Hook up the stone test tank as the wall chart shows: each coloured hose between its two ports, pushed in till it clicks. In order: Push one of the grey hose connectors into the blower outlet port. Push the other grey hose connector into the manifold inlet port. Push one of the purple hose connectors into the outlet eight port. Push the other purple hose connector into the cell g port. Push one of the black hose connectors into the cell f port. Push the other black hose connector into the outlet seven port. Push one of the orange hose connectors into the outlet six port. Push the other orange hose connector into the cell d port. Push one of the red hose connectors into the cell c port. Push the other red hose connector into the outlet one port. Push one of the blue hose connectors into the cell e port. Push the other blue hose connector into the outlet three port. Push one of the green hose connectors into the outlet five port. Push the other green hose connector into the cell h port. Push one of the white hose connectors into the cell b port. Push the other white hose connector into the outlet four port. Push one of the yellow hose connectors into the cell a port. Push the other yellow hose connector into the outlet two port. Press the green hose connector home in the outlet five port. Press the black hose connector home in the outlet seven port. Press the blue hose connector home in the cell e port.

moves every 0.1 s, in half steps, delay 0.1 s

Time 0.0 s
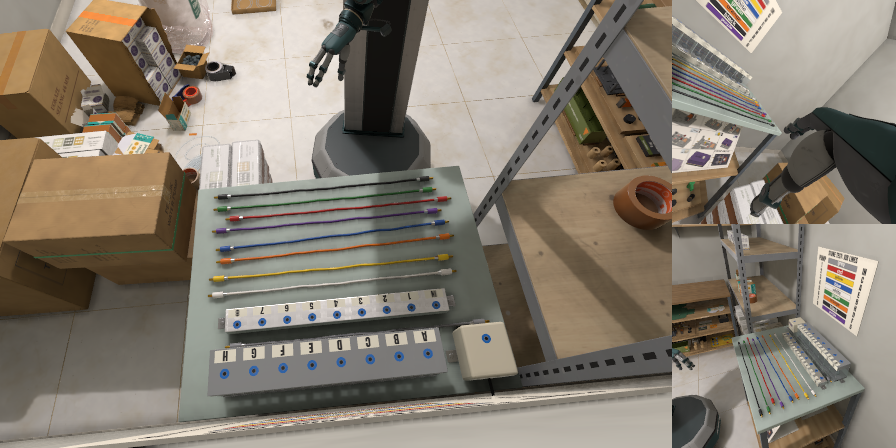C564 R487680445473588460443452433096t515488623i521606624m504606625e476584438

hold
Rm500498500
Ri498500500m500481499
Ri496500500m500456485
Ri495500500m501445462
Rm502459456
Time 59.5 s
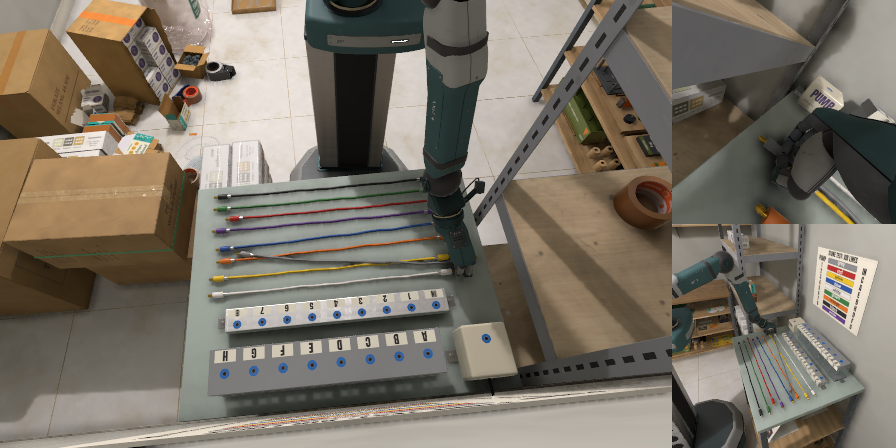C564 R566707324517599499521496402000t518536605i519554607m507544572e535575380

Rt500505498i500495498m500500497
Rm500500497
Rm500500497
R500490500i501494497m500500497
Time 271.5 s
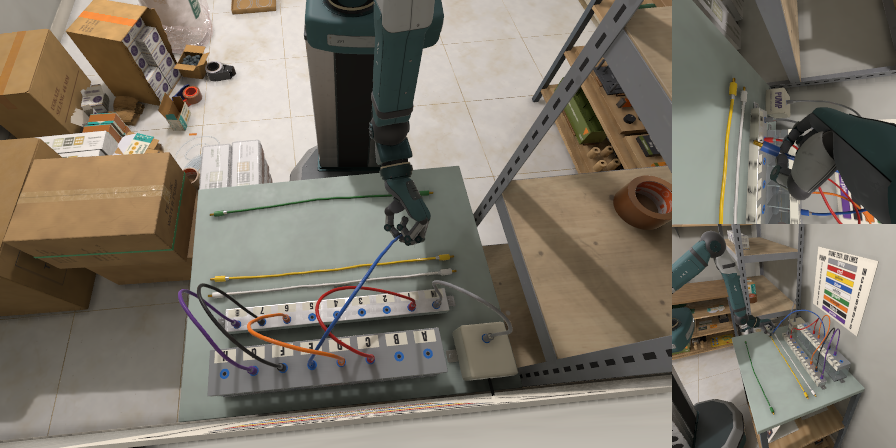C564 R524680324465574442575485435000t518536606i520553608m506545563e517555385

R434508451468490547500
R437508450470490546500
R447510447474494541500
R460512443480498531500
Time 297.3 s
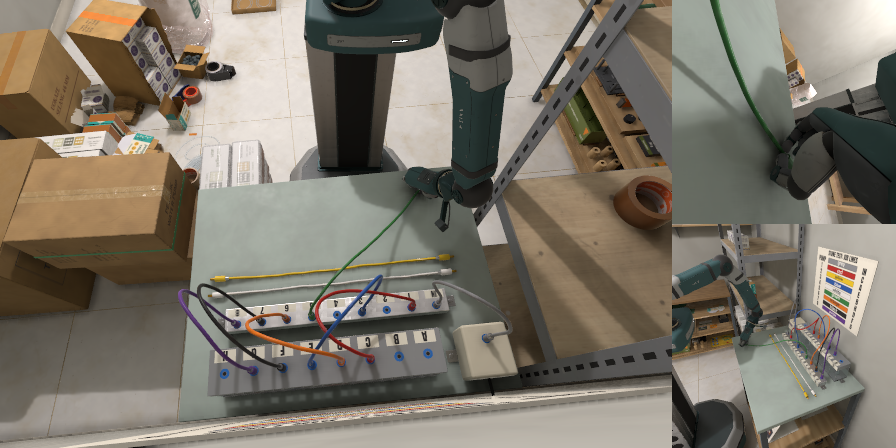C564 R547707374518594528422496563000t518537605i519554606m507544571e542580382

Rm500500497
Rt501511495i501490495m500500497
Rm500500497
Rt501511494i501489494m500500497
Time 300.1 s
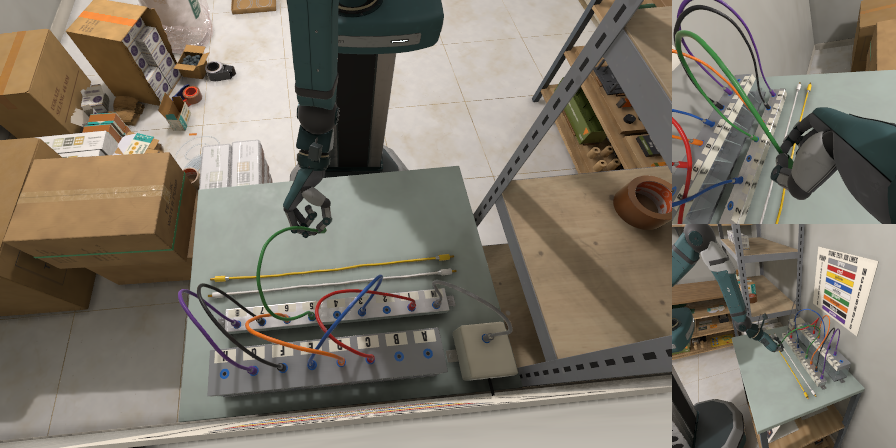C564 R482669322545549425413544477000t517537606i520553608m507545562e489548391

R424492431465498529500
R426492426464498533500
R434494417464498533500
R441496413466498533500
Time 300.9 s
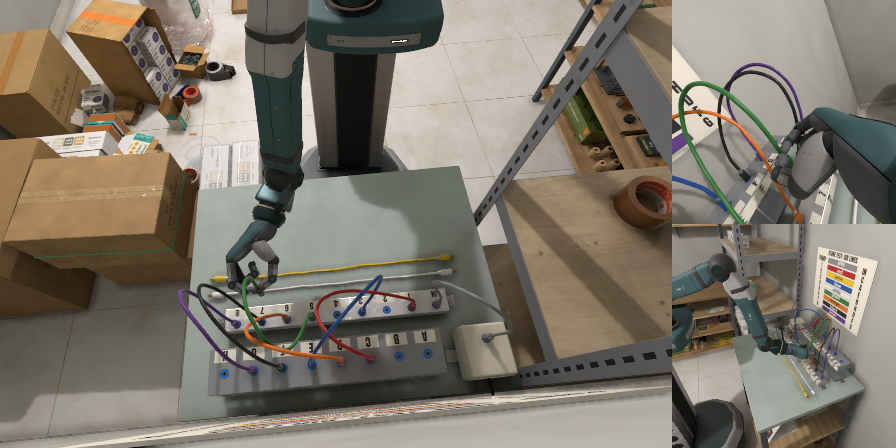C564 R458666291533532411406502466000t517537606i520553608m507545562e478569380

R475506422496500501500
R475506422
R476506424498500499500
R475506430
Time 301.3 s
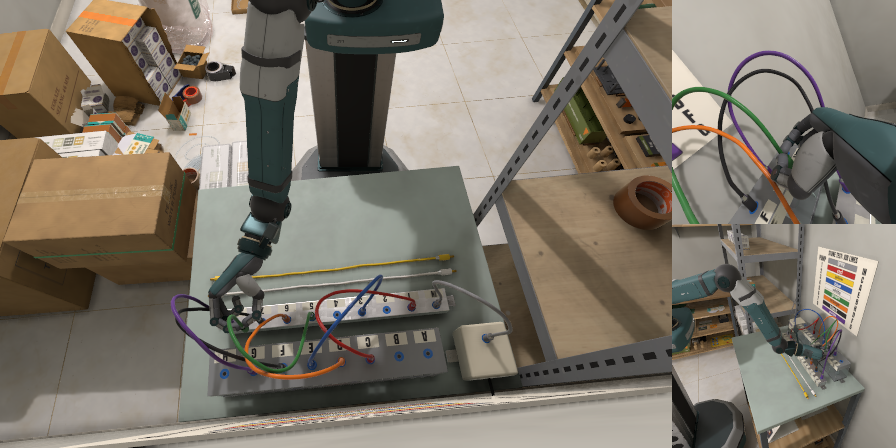C564 R452666272533529410406500466000t517537606i520553608m507545562e477580376

R474506433500500500500
R473506435
R477512444
R482516453
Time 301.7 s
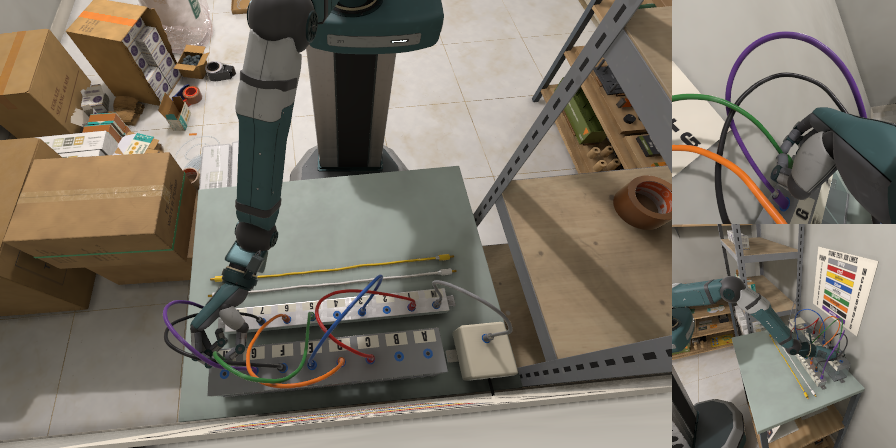C564 R447667260532529410406499466000t517537606i520553608m507545562e476588374

R490512472
R497508488
Rt502513493
Rt501509495i501492495
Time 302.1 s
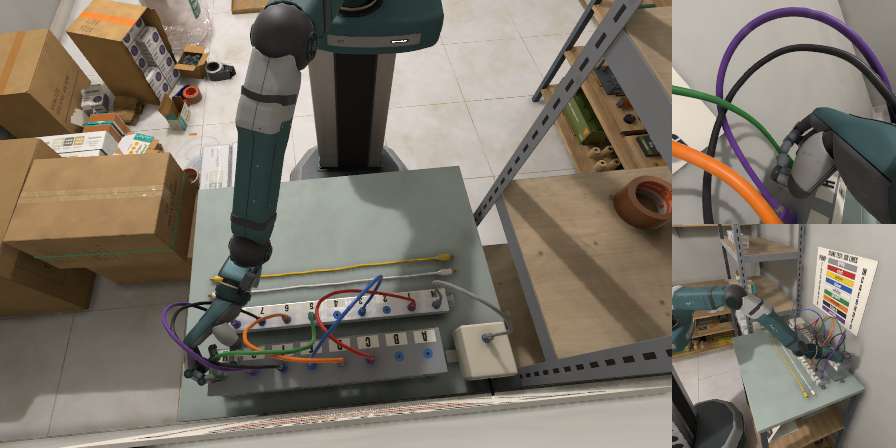C564 R445669255532529410406500466000t517537606i520553608m507545562e476596373

R500502500500500500500t501506497i501494497
hold
Rt501507497
hold
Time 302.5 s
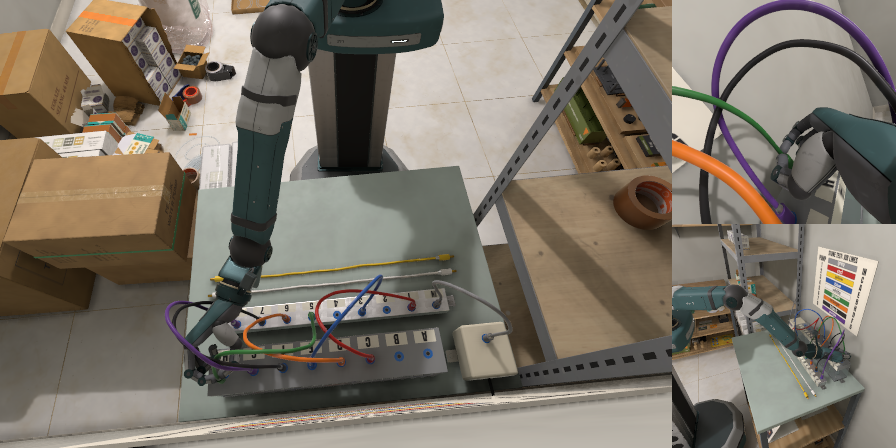C564 R445669255532529410406499466000t517537606i520554608m507545562e476596373

hold
hold
hold
R500504506
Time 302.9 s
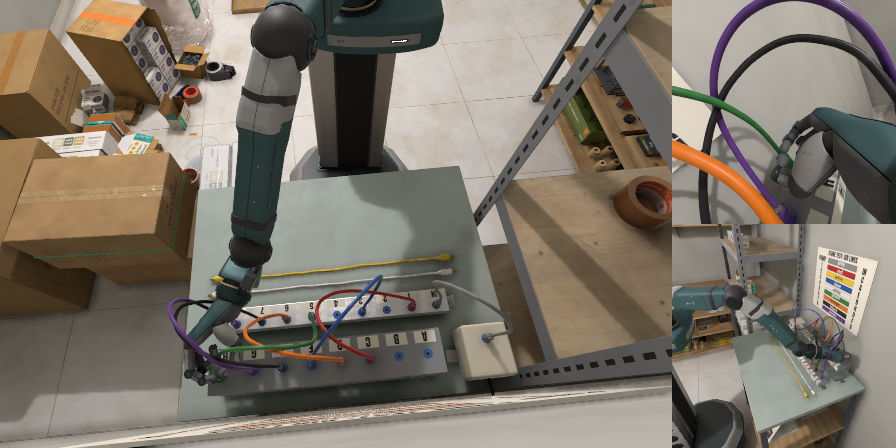C564 R445669255532529410406500466000t517537606i520554609m507545562e476596373

R498510513
R496510516500502500500
R496508516
hold
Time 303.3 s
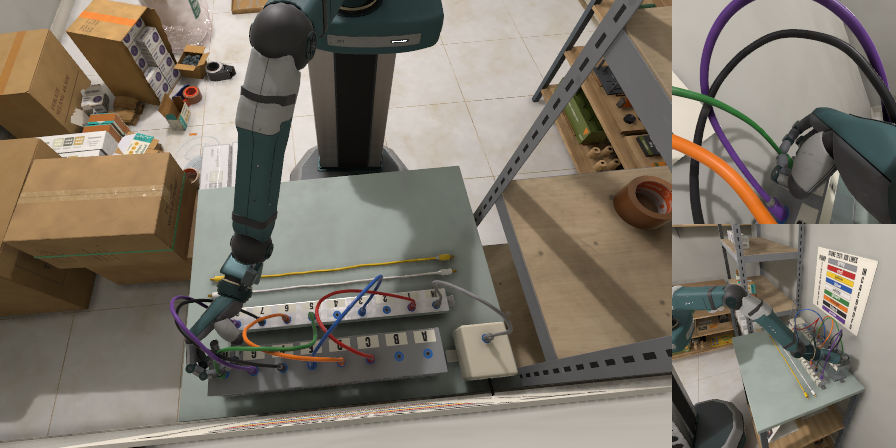C564 R445670258531529410406500467000t517537606i520554609m507545562e475595373

hold
hold
hold
hold
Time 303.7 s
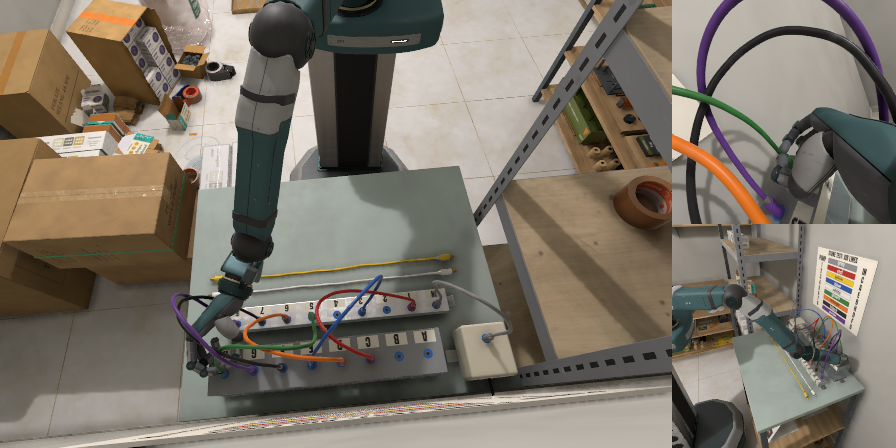C564 R444671258531529410406500467000t517537606i520554609m507545562e475595374

R499506502
R499512502
R498512501
R499510498
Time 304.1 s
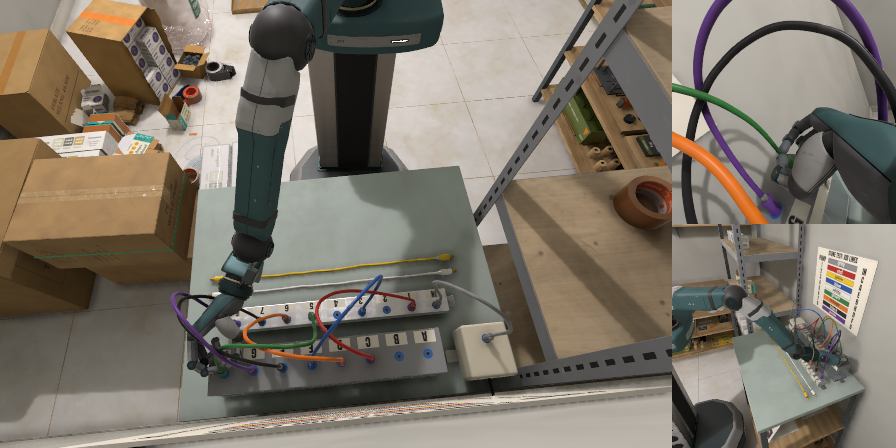C564 R444672259531529410406499467000t517537606i520554609m507545562e475596374

Rt501508496i500492495
Rt502509495i501491494
Rt502511495i501490494
Rt502512494i501489493
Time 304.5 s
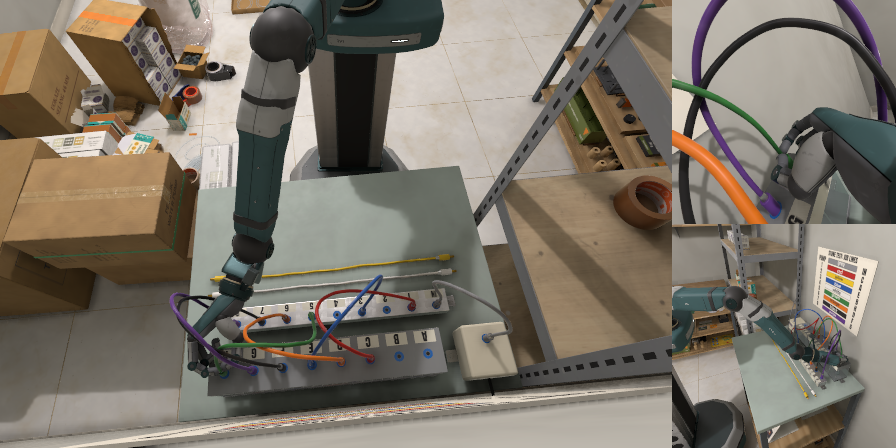C564 R444673258531529410406499467000t518537606i524553608m507545562e475597373

R498504501t501513493
Rt501514493i498488492
hold
hold
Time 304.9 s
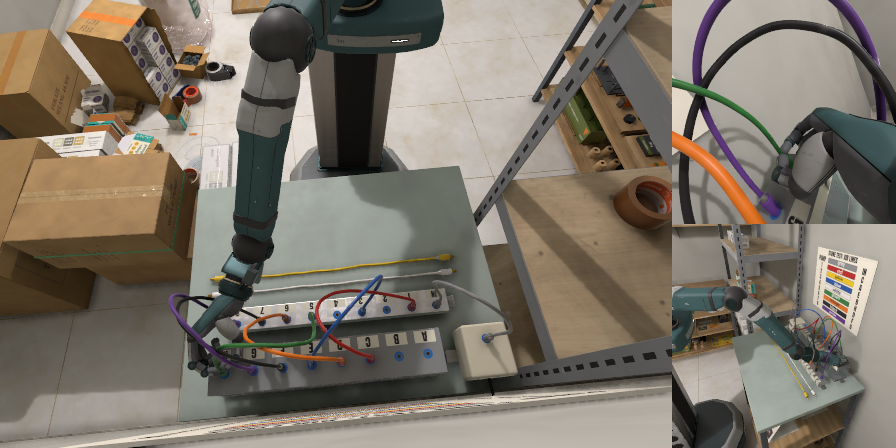C564 R444673258531529409405499467000t517537606i519554609m507545562e475597373

R498508501
R495508497
hold
R495510497
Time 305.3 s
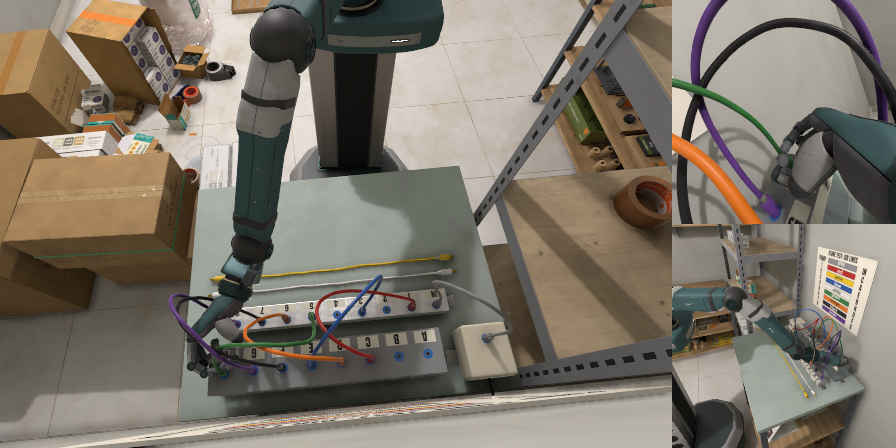C564 R444673258531529409405499467000t517537606i520554609m507545562e475597373

R495512497
R498516499
R499518502
R499522504
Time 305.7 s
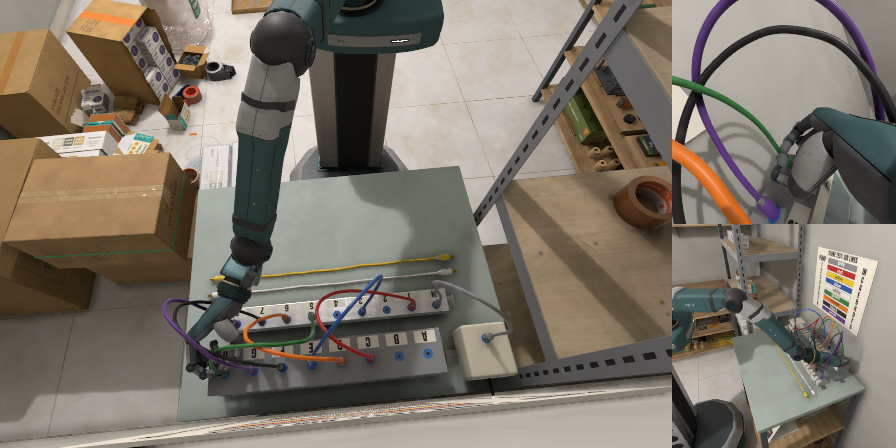C564 R443674258531529409405499468000t518537606i520553609m507545562e474599373

R501524502502500499500
R501528502
R501530504
R501530504
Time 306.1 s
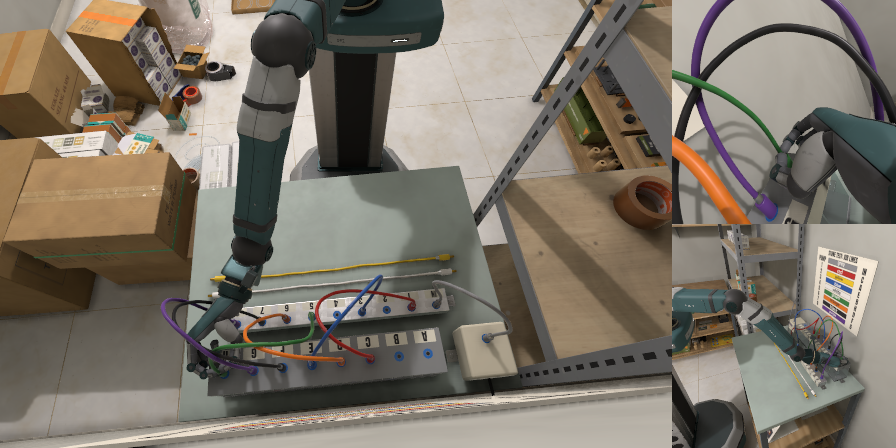C564 R443675258531529409405499468000t519537606i520554609m507545562e474600373

hold
R501524504
hold
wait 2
R499516502t500512493i501489492m500500501
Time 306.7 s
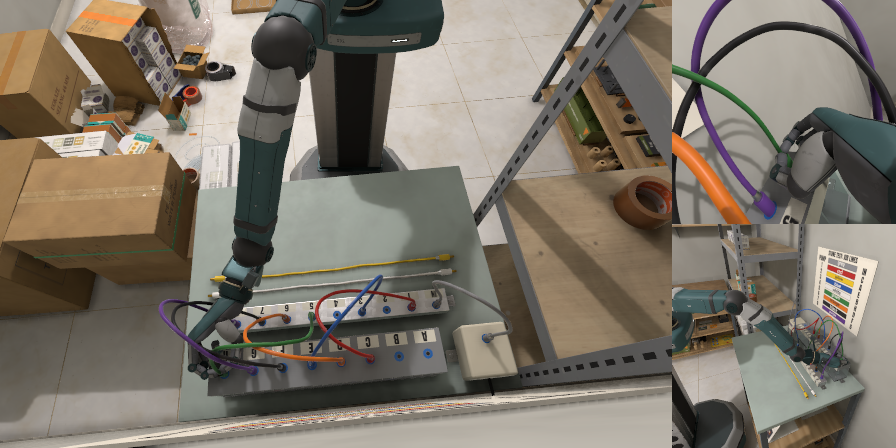C564 R443675258531529409405499468000t519537606i520554609m507545562e474601373

R499510502t499505497i500497496m500499505
R501504502t499497499i499505498m500498510
R500498500t498494501i498508500m500500508
R500498500t498494501i498508500m500500506
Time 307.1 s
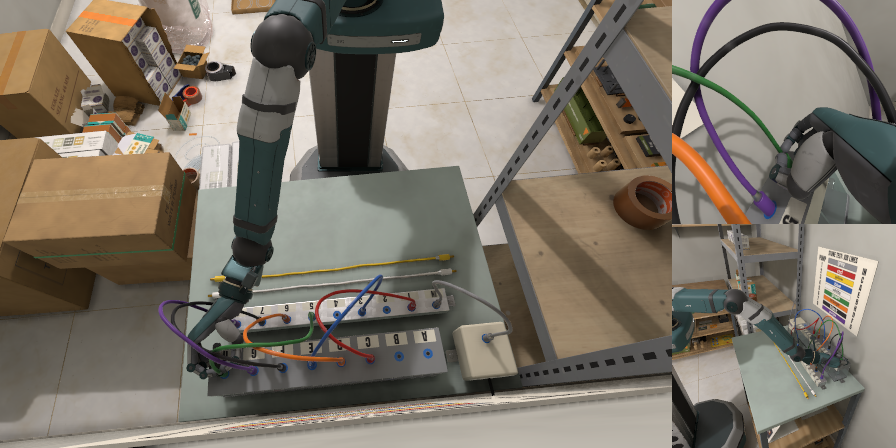C564 R443675258531530410405500468000t519536606i519556607m507543569e474600373

R502496501t498495501m500500504
R504498501t500498500i499502500
Rt501500500
Ri500499500
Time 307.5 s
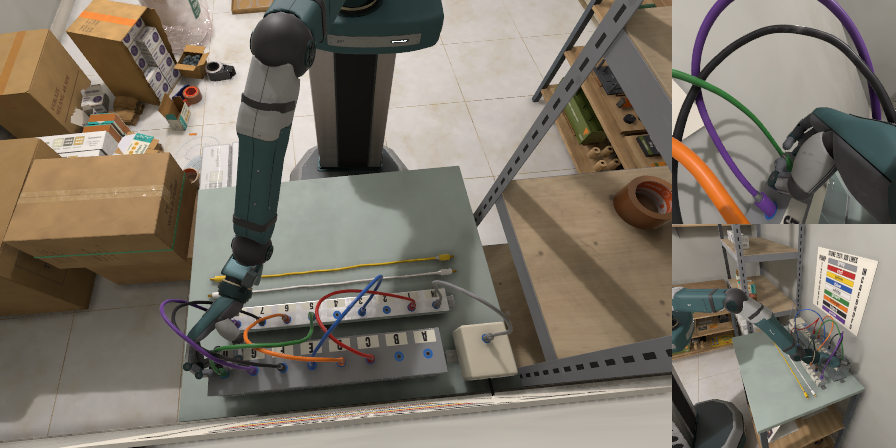C564 R443675258531529410405500468008t517531607i518563608m507543574e474599373

Rt500501500
R501500502t499494500i499506500
R499494517
R497488534500502500500
R512482542
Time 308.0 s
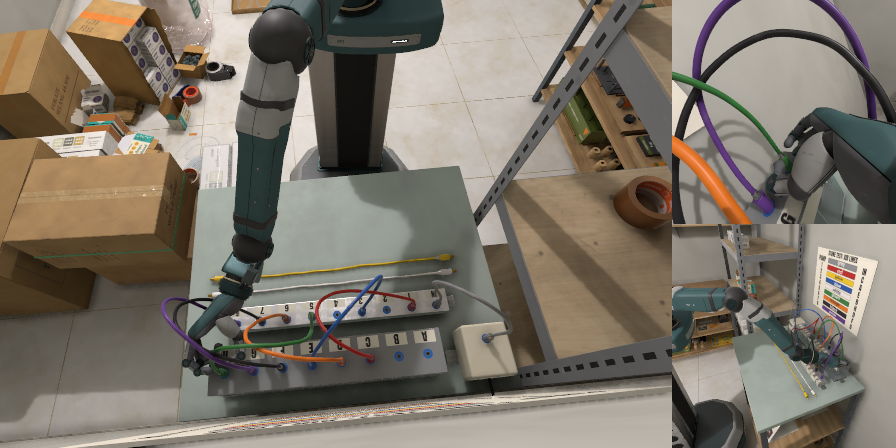C564 R443674260530530409405500468015t517526607i517568608m507543575e474597374

R534480544499498498500
R545482547500496500500
R544484552500496500500
R539486562502498499500
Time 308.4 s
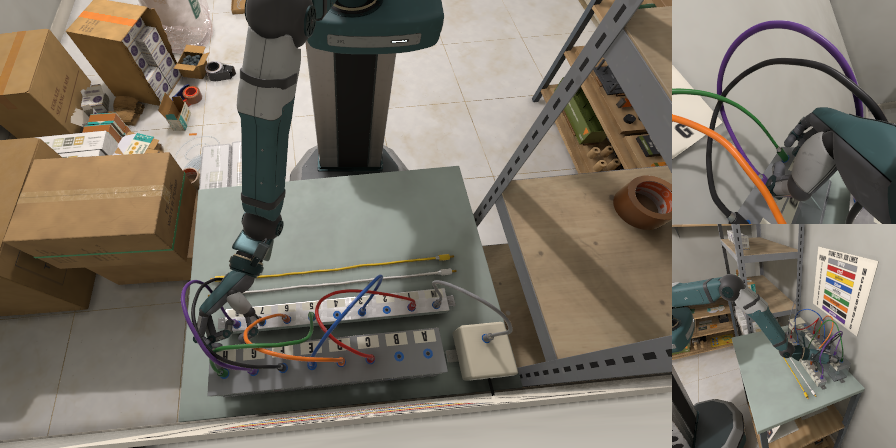C564 R450670271532530410406500467016t517525607i517569608m507543575e475586375

R535488569504498499500
R531490572
R528492573504500499500
R530492575
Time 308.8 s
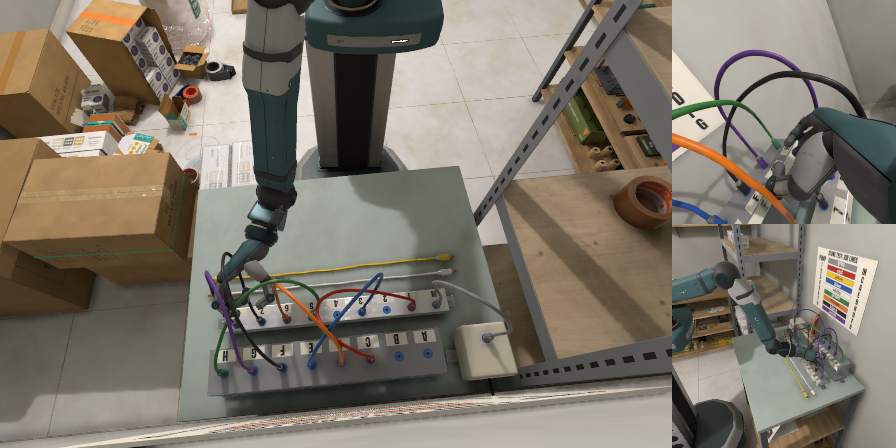C564 R457668288533532411406501466016t517525607i517569608m507543575e478573378

R534492573504498499500
R541496578507496504500
R549498582514492511500
R558500585517488516500
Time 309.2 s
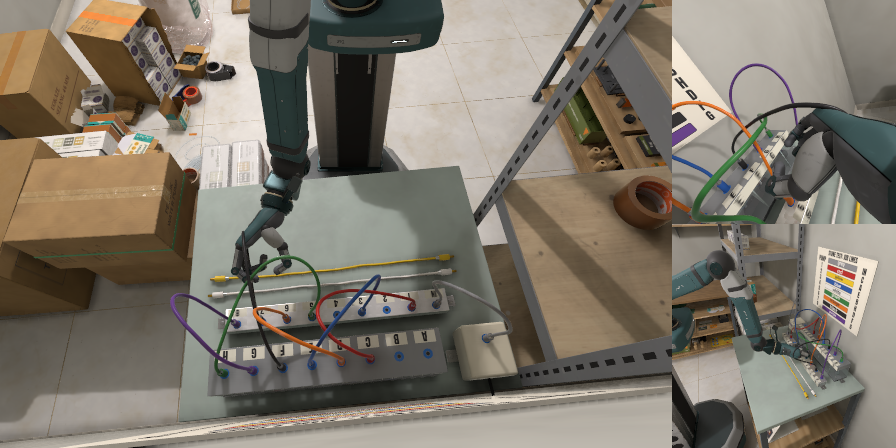C564 R466667303535537414407501463016t517525607i517569608m507543575e480565381

R564500590521484521500
R567500593523480522500
R566496591522478525500
R566498575520474527500
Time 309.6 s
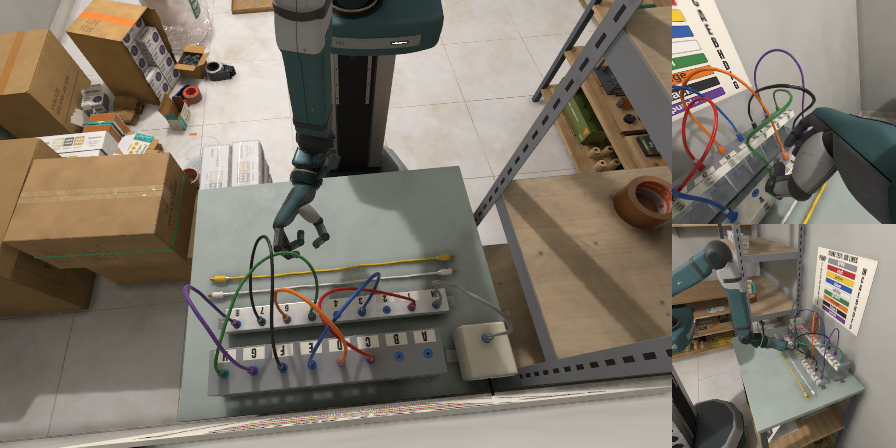C564 R482669317540552425413496450016t517525607i517569608m507543575e487560383

R583512540523468529500
R599516525523462529500
R609510522521458529500
R613510517520456527500
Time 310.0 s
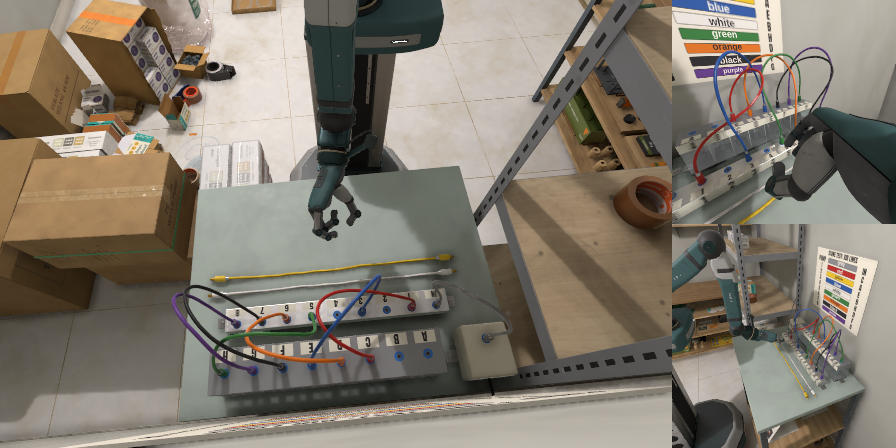C564 R501672328544571445430488430016t517525607i517569608m507543575e495553386

R615512510519456528500
R616510506517454528500
R616510506517452528500
R617510501514452527500
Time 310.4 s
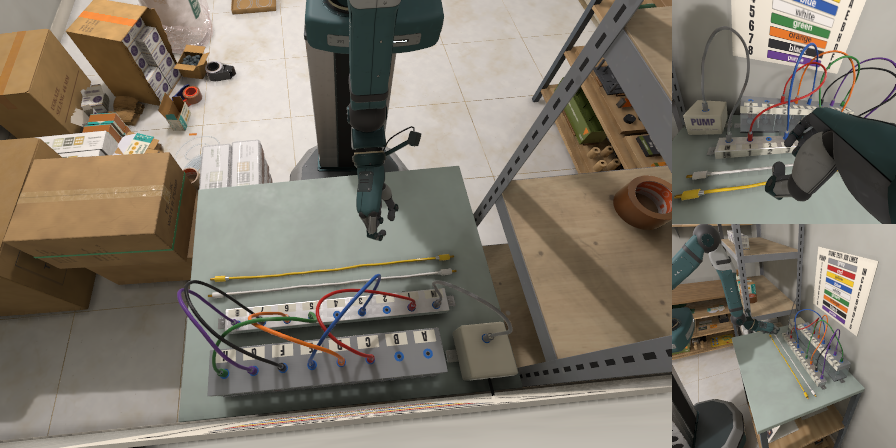C564 R524675331541586469459487410016t517525607i517569608m507543575e508549389

R616510497512454526500
R618510489511456522500
R617512480509458522500
R608522471509460522500
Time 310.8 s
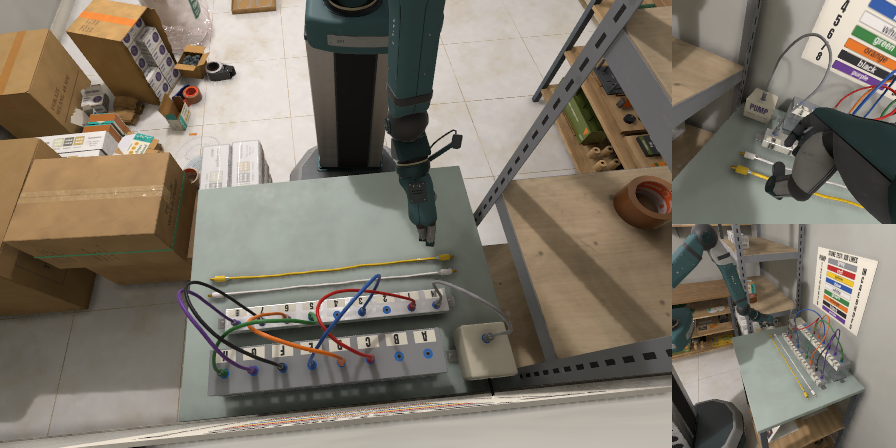C564 R547677330531595489493491401016t517525607i517569608m507543575e520548392

R596536464507464523500
R570550463504476513500
R546560464501490504500
R523568466500498500500
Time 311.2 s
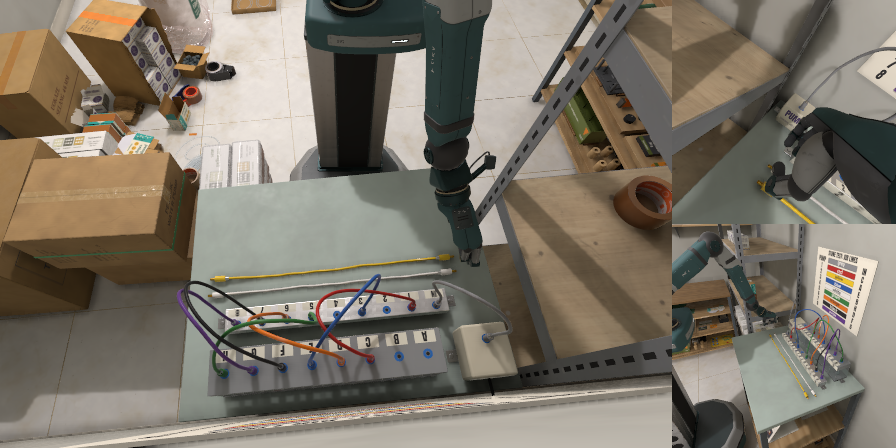C564 R564686323519598499516496401016t517525607i517569608m507543575e529556388

R512568469
R505544482
R500516494
hold
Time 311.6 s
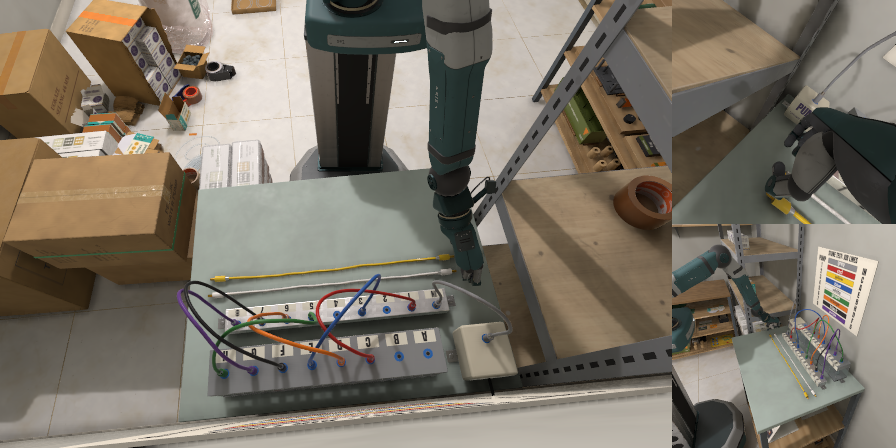C564 R566698318519598499516496401016t517525607i517569608m507543575e533568382

hold
hold
R499518498501506496500
R499536498502510491500
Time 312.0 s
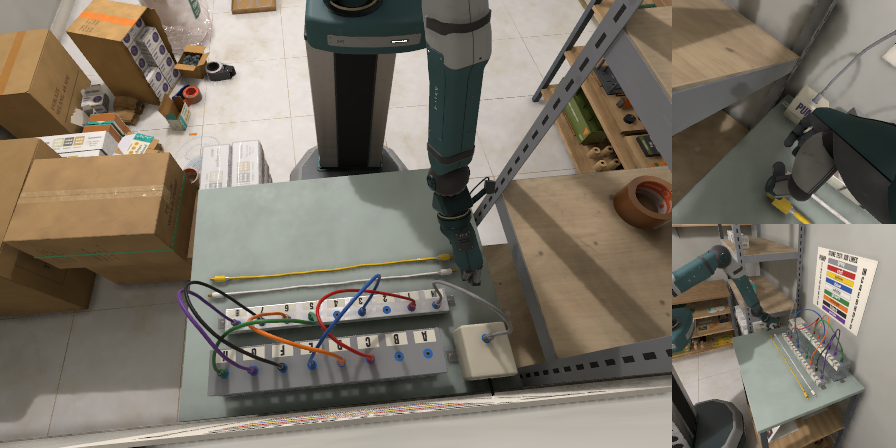C564 R566698318520598499515496401016t517525607i517569608m507543575e533569382

R499542498500508494500
R498534499
R489524499
R481516499499500502500
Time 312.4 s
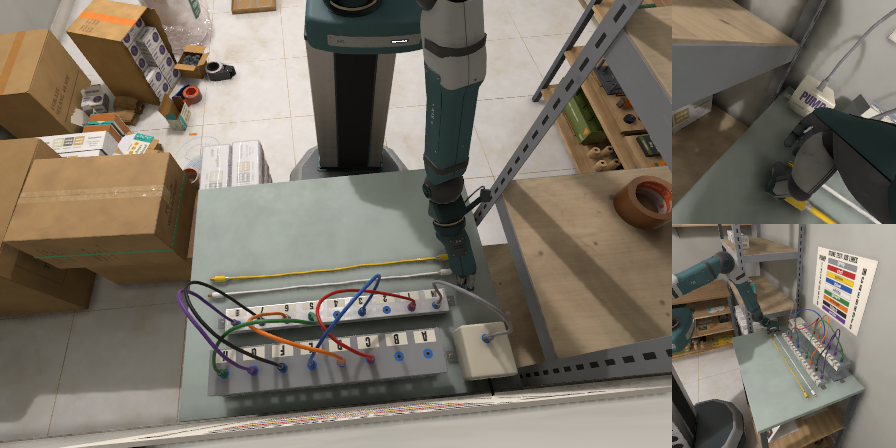C564 R566706317523597498511496401016t517525607i517569608m507543575e533575379

R472508498500498506500
R468504497500498506500
R468504497499500504500
R474504497499502502500
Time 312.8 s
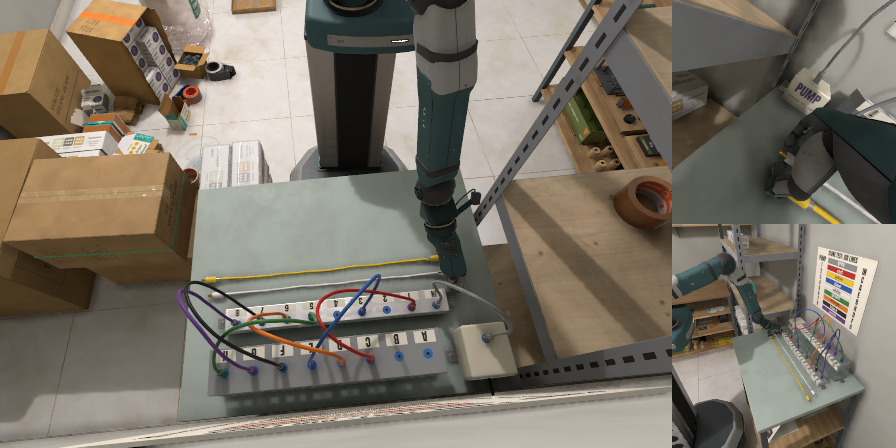C564 R559707317519598498511496401016t518525606i517569608m507543575e530576378

R485504498
R494504500
hold
R500504500500500500500t498499501
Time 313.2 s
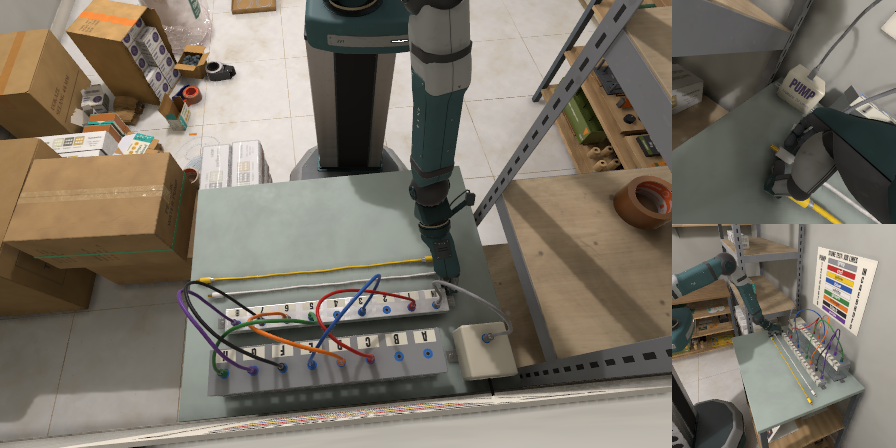C564 R557707317519598498511496401016t518526606i517569608m507543575e529576378

R500504500t499504501i501495500
hold
Rt499504500i500495500
Rt499503500i500495500
Ri500495500
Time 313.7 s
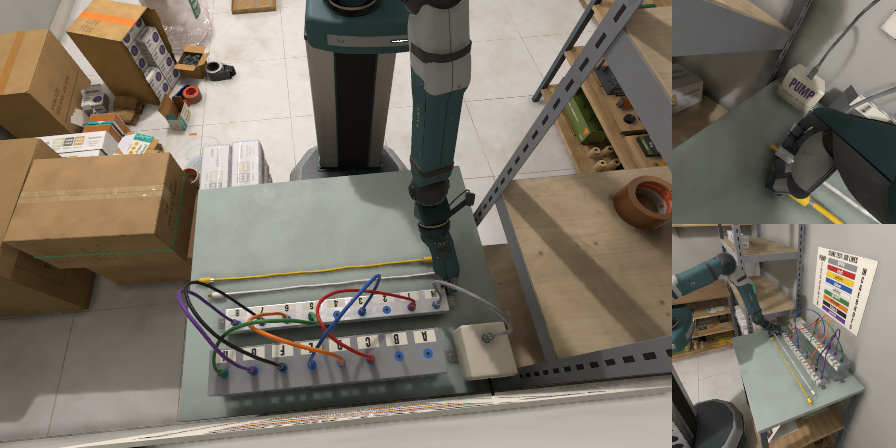C564 R557707317519598498510496401010t518529606i518564608m507543575e529576378

Rt500502501i501495500
Rt500503501i501495500
Rt500503501i501495500
Rt499504500i500495500
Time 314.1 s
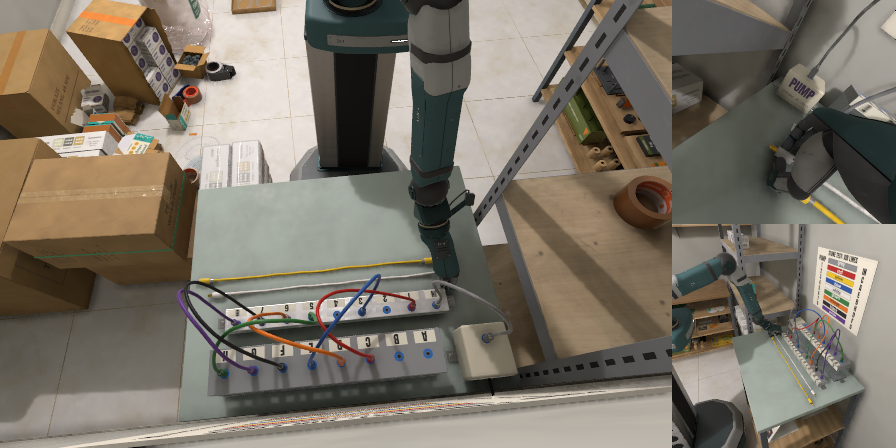C564 R557707317519598498511496401005t518531606i519558608m507543575e529576378

Rt500502499i500498498m500500499
Rt500506497i501494496m500500497
Rt501511495i502490493
Rt501511495i503489493m500500497
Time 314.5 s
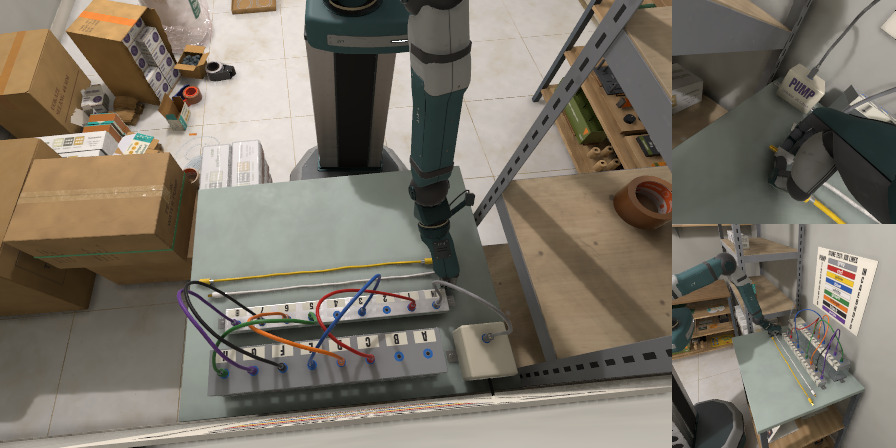C564 R557708317519598498511496401002t518533606i519557608m507543573e529576378

Rt501512495i503487493m500500497
Rm500500497
Rm500500497
Rm500500497
